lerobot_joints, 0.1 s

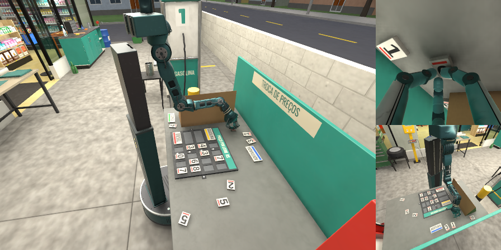R joints 21 9 85 -33 -56 -102, 512 -193 23, 41 0 -91, -15 99 -7, 9, tips 0 -12 152, 12 7 153, -10 6 152. Torso joints 811. Base. Camera -264 -940 819, 37 71 -60, 88 -48 -2
{"j1.pos": 20.7, "j2.pos": 8.7, "j3.pos": 85.3, "j4.pos": -32.8, "j5.pos": -55.8, "j6.pos": -102.1, "grip.pos": 6, "thumb_x.pos": 0.0, "thumb_y.pos": -12.5, "thumb_z.pos": 152.3, "index_x.pos": 11.7, "index_y.pos": 6.8, "index_z.pos": 152.9, "middle_x.pos": -10.3, "middle_y.pos": 5.9, "middle_z.pos": 152.3, "t1.pos": 810.9, "forward.pos": 0.0, "left.pos": 0.0, "turn_left.pos": 0.0}

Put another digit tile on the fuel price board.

{"j1.pos": 20.8, "j2.pos": 8.5, "j3.pos": 90.8, "j4.pos": -30.9, "j5.pos": -60.4, "j6.pos": -105.6, "grip.pos": 19, "thumb_x.pos": 0.0, "thumb_y.pos": -21.4, "thumb_z.pos": 152.3, "index_x.pos": 24.1, "index_y.pos": 14.2, "index_z.pos": 153.8, "middle_x.pos": -18.2, "middle_y.pos": 10.9, "middle_z.pos": 152.3, "t1.pos": 810.9, "forward.pos": -0.1, "left.pos": 0.0, "turn_left.pos": 0.0}
